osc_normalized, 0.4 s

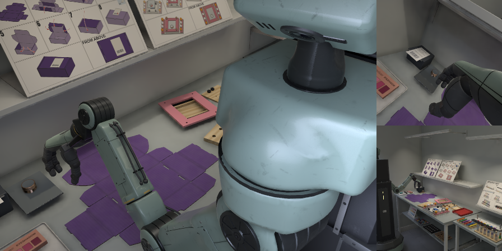R 120 -645 927, 12 0 -99, 26 -97 3, 56, tips 20 18 149, 31 93 150, 8 94 150, -14 48 80. Base. Camera 385 174 1623, -56 -61 -57, -73 68 -2

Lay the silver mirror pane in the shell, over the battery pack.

[-0.001, -0.001, -0.211, 0.000, 0.000, 0.000, 0.01, 0.000, 0.000, 0.000, 0.000, 0.000, 0.000, 0.000, 0.000, 0.000, 0.000, 0.000, 0.000, -0.001, 0.000, 0.001]
